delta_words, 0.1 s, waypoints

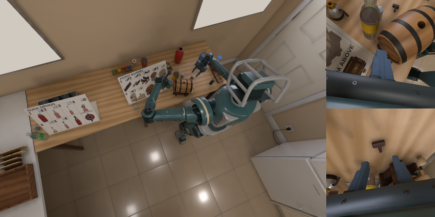R 399 1306 761, -39 87 -31, 61 -1 -79, 48. L 149 1202 612, 47 78 40, 64 1 -77, 0. Base. Camera 1380, 7 95 29, 100 -7 0

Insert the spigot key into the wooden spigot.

R left 4 down 24 near 4 tipaway 0 B500499500
